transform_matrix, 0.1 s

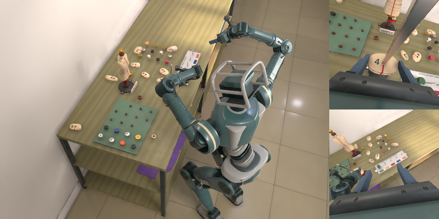R 434 -258 399, 72 13 -68, 17 -99 0, 71. L 508 16 161, 63 37 -69, 50 -86 0, 78. Base. Camera -499 929 1585, 48 -41 -78, -65 -76 0
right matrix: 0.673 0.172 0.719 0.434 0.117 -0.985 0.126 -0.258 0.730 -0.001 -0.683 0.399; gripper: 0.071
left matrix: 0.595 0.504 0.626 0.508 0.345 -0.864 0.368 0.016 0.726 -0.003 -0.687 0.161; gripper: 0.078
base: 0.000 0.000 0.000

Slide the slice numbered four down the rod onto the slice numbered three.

left matrix: 0.598 0.497 0.629 0.507 0.340 -0.868 0.362 0.016 0.726 -0.003 -0.687 0.161; gripper: 0.091
